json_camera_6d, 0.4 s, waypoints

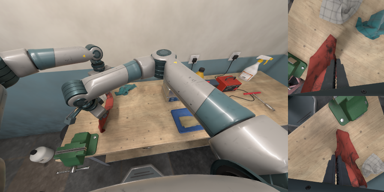R -229 107 546, -4 45 89, -80 -55 24, 5. L -255 -31 669, 2 75 66, 63 -52 58, 4. Base. Head -8 48. Camera 1582, 0 -66 -75
{"right": {"position": [-0.229, 0.107, 0.546], "rotation": [-0.594, 0.709, -0.381, -0.804, -0.547, 0.236], "gripper": 0.005}, "left": {"position": [-0.255, -0.031, 0.669], "rotation": [-0.779, -0.402, 0.481, 0.627, -0.523, 0.578], "gripper": 0.004}, "base": [0.000, 0.000, 0.000], "head": [-0.140, 0.839]}

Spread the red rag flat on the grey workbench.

{"right": {"position": [-0.198, 0.078, 0.498], "rotation": [-0.512, 0.781, -0.358, -0.858, -0.490, 0.157], "gripper": 0.004}, "left": {"position": [-0.227, -0.062, 0.621], "rotation": [-0.732, -0.413, 0.542, 0.681, -0.471, 0.560], "gripper": 0.003}, "base": [0.000, 0.000, 0.000], "head": [-0.140, 0.839]}
